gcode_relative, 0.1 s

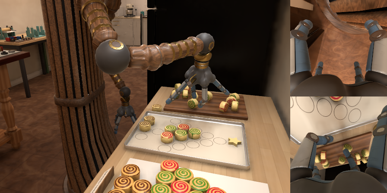R 568 -201 992, -2 22 -98, -38 90 21, 54, tips 0 -37 179, 142 0 161, 0 37 179, -146 0 158. L 66 298 524, -1 0 -100, -47 -88 0, 195, tips 0 110 179, 110 0 179, 0 -110 179, -110 0 179. Base. Camera 540 -1284 1442, -19 91 -38, 98 20 0

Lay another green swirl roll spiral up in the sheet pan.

T1 G91 G1 X-0.2 Y19.5 Z0.2 A1.6 B0.3 C5.0 S54.0
T1 M100 (index) -2.0 0.0 1.0
